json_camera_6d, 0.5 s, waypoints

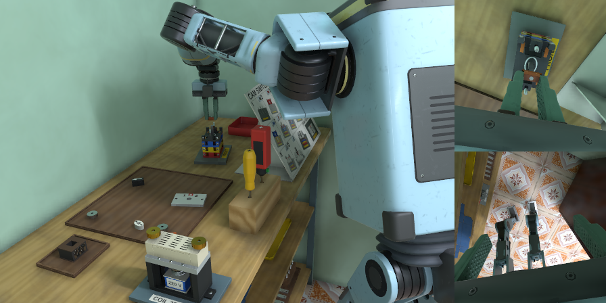R 508 -231 1168, 4 92 40, 98 -11 15, 110. L -55 -121 1358, 3 92 39, 99 3 -15, 19. Base. Camera 572, -4 -92 -39
{"right": {"position": [0.508, -0.231, 1.168], "rotation": [-0.184, -0.385, 0.904, 0.982, -0.112, 0.152], "gripper": 0.110}, "left": {"position": [-0.055, -0.121, 1.358], "rotation": [0.150, -0.387, 0.910, 0.988, 0.030, -0.150], "gripper": 0.019}, "base": [0.000, 0.000, 0.000]}

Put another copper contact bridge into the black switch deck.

{"right": {"position": [0.508, -0.231, 1.168], "rotation": [-0.184, -0.385, 0.904, 0.982, -0.111, 0.152], "gripper": 0.110}, "left": {"position": [-0.051, -0.095, 1.383], "rotation": [0.141, -0.398, 0.906, 0.990, 0.030, -0.140], "gripper": 0.016}, "base": [0.000, 0.000, 0.000]}
